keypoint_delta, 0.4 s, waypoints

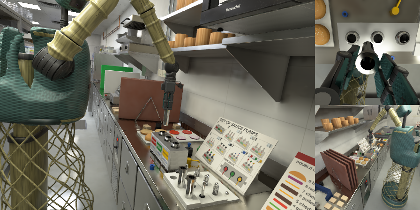R 83 227 1196, 0 100 0, 7 0 -100, 39. Base. Camera 544, 2 19 98, 99 -11 0

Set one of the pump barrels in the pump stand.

R491506556501500490499500513 B500500500
